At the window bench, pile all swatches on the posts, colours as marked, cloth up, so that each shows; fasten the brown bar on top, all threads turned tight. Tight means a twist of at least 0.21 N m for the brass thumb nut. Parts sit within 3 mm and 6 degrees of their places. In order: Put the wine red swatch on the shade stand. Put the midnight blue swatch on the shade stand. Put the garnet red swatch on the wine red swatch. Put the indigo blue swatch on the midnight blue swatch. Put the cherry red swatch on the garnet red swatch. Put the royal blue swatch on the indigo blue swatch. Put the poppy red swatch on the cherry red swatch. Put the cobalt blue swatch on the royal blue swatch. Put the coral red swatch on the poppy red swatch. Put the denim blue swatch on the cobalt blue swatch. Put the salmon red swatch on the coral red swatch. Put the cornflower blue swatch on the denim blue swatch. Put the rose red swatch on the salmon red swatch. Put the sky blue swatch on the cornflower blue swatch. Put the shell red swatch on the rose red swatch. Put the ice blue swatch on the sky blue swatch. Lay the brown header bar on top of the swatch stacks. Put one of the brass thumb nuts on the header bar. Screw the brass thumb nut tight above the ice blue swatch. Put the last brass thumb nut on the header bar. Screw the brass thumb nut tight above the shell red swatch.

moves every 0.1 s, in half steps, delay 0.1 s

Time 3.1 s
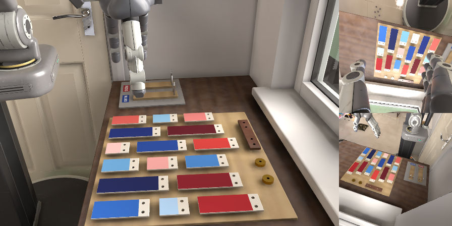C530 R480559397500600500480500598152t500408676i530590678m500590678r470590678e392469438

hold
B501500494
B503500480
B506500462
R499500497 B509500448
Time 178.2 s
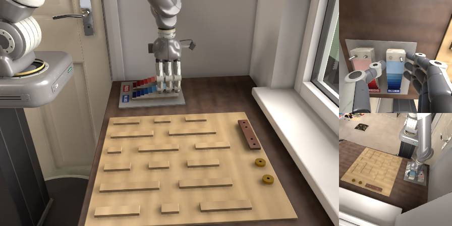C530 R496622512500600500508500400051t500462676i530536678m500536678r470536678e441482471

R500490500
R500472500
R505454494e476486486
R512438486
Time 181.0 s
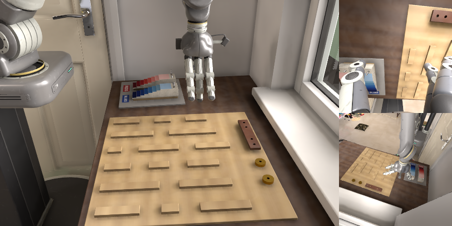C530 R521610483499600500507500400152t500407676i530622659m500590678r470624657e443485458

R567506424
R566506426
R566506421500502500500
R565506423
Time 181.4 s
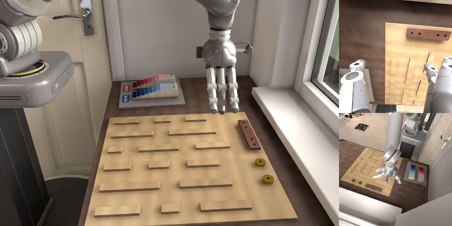C530 R536611466499600499506499400152t500407676i530622659m500590678r470624657e451492451

R567506424499502497500
R565510427
R561516427498502499500
R549524442
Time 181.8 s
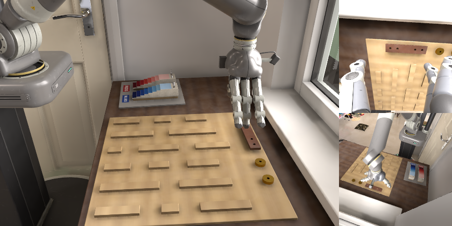C530 R550613449499600499505499400152t500407676i530622659m500590678r470624657e459503446

R530528466
R514528485
R508526493e505516489
R504518496
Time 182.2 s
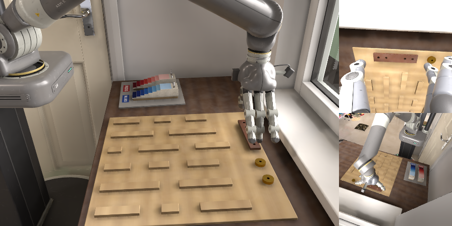C530 R556618442499600499504499400152t500407676i530622659m500590678r470624657e465512444

R501508498
hold
hold
hold
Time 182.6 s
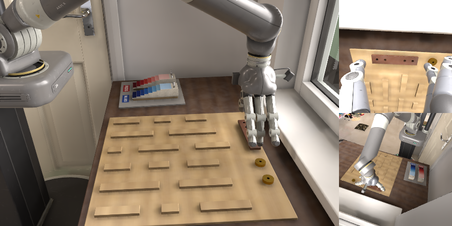C530 R557621442499600499504499400152t500407676i530622659m500590678r470624657e466514442

hold
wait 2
R500516500
R498532499
R498540499
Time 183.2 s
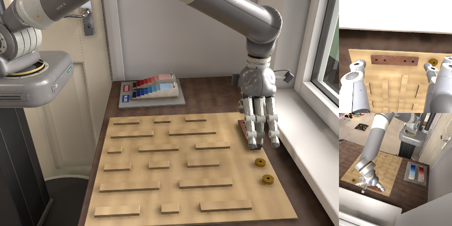C530 R557622442500600499504499400152t500407676i530622659m500590678r470624657e466514442

R500534500
R499520502
hold
hold
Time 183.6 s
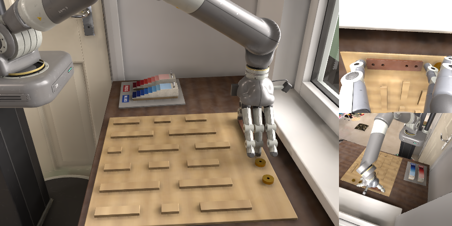C530 R556629442499600499504499400152t500407676i530622659m500590678r470624657e468517442

hold
R500500500t500505500i500502498m500496500
Rt500512500m500489500
Rt500503501i500502498m500496501r500499500
Rt500499500i500503497m500501500r500500499
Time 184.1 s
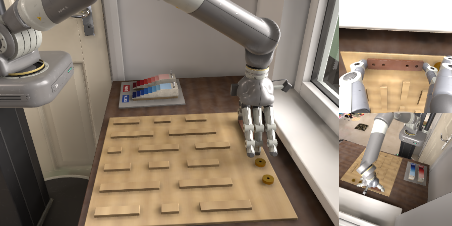C530 R556629442500600499504499400147t500414676i530621660m500584678r470624657e468517442

Rt500501501i500502498m500495502r500499501
Rt500507502i500499500m500489503r500496503
Rt500509502i500495504m500487503r500492506
Ri500493505r500492506
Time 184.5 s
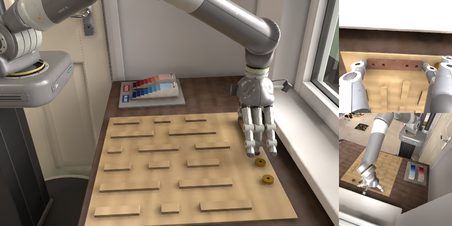C530 R556629442500600499504499400147t500413677i530619662m500583679r470623658e468517442

R500498500i500495504m500488503r500492506
R500490500i500497502r500492505
R500478500i500499500r500492505
R498454504r500492505
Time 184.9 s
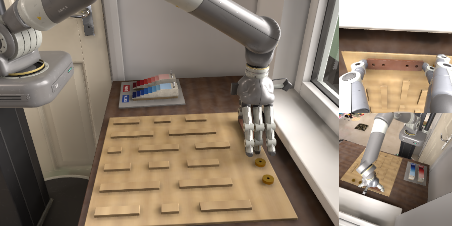C530 R556628442500600499504499400145t500414676i530609670m500583679r470610667e467517442

R492432512i500496502r500493504
R475426537i500493504r500493504
R459436560i500492504r500494504e462438519
R448460577500498500500e461442521
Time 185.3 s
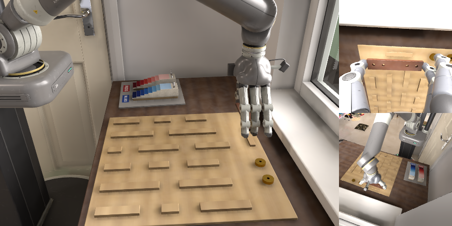C530 R553614448500600499504499400145t500414676i530603672m500583679r470602672e463508444

R440484584i500495502r500494503e464450527
R438498590i500495502r500494503e470456530
R438498592501498503500
R439498590
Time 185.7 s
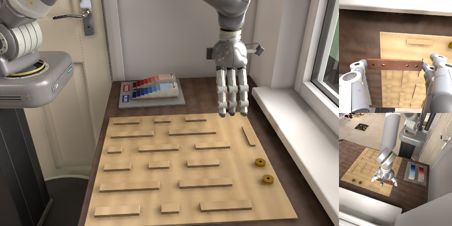C530 R540611467500600499505499400145t500414676i530596675m500583679r470595676e455496450

R438500590
R438500590500498500500
R439498590
R439498590e479480530
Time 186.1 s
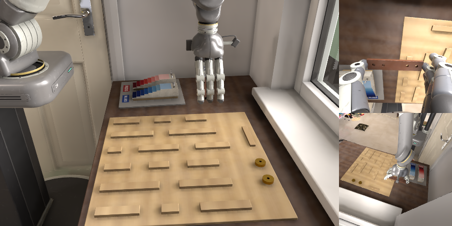C530 R526610486500600499506499400145t500414676i530595676m500583679r470594677e449489458

R438500590
R438500590502498501500
R439498590
R439500590
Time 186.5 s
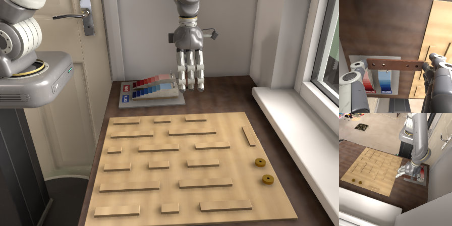C530 R513610507500600499507499400145t500414676i530595676m500583679r470594677e444484466

R443502583499498502500
R455512563
R474520539
R488516516502500501500
